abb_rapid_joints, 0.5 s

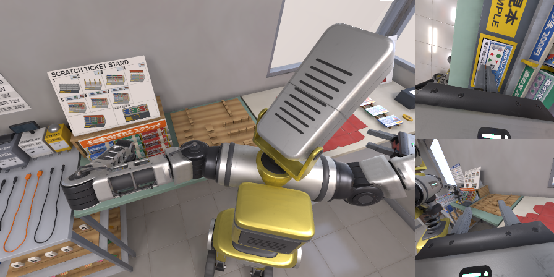R joints -10 130 -52 107 39 96 31, 290 -356 295, 30 95 0, 95 -30 0, 60. L joints 79 127 -110 116 74 -65 -64, 114 563 37, -9 13 -99, 85 52 -1, 1. Torso joints 456. Base. Camera -286 97 852, 64 16 -75, 20 -98 -3
T_ROB_R: MoveAbsJ [-9.6,129.7,-51.8,106.6,39.5,96.4,31.2], vmax, fine, tool0;
T_ROB_R: g_MoveTo 60.4;
T_ROB_L: MoveAbsJ [78.5,126.5,-109.9,115.8,73.9,-64.9,-64.4], vmax, fine, tool0;
T_ROB_L: g_MoveTo 0.5;
Set_torso [455.7];
Set_base [0.0,0.0,0.0];

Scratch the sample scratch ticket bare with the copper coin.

T_ROB_R: MoveAbsJ [-9.6,129.9,-51.6,106.8,39.6,96.2,31.2], vmax, fine, tool0;
T_ROB_L: MoveAbsJ [79.0,122.7,-109.2,112.0,75.5,-65.2,-64.8], vmax, fine, tool0;
T_ROB_L: g_MoveTo 0.4;
Set_base [0.1,0.0,0.0];
